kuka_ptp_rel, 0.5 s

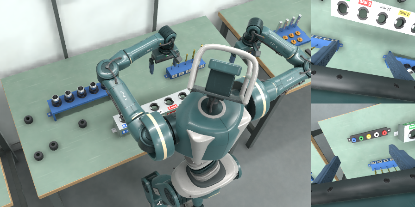R joints 47 88 -17 129 -72 114 -136, 286 -363 1108, 0 0 -100, 0 100 0, 110. L joints 102 12 -87 92 -78 95 -99, 416 -19 1076, 0 0 -100, 0 100 0, 110. Torso joints 414. Base. Camera -480 543 2307, 49 -29 -82, -44 -90 6

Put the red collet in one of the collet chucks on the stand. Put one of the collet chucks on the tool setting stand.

R: PTP_REL {A1 -3.88, A2 -2.31, A3 -3.66, A4 4.06, A5 -5.40, A6 -5.38, A7 14.23}
R: GRIP(68.4)
L: PTP_REL {A1 -1.79, A2 5.90, A3 -1.08, A4 0.52, A5 -2.13, A6 -0.44, A7 -5.73}
L: GRIP(66.6)
